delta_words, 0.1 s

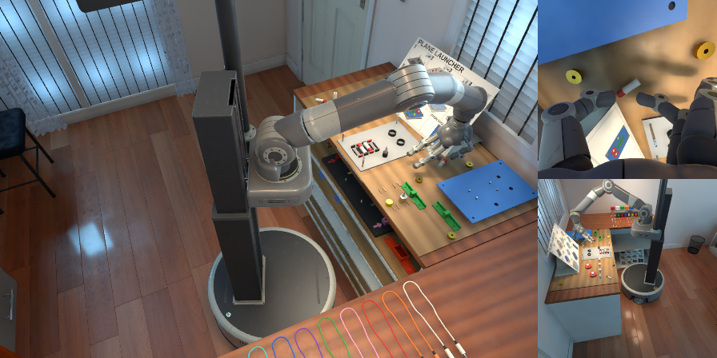R 605 1111 1032, 0 100 0, -100 0 -7, 31, tips 0 -30 158, 30 120 161, 0 24 160, -30 125 157. Base. Camera 1955, -4 76 65, 100 5 0

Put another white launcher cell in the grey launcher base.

R down 2 tipaway 0 open 7t500497500i500505496m500507500r500500501
